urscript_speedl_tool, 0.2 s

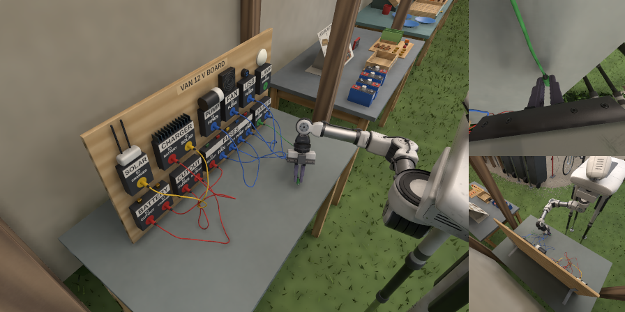R 258 905 822, -7 87 -49, 99 -1 -14, 12. Base. Camera 946, -1 68 73, 100 1 0

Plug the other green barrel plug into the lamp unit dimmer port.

speedl(in_tool([-0.053, -0.022, -0.242, 0.32, 0.01, 0.55]), a=5)
rq_move(254)
set_base([0.000, 0.000, 0.00])
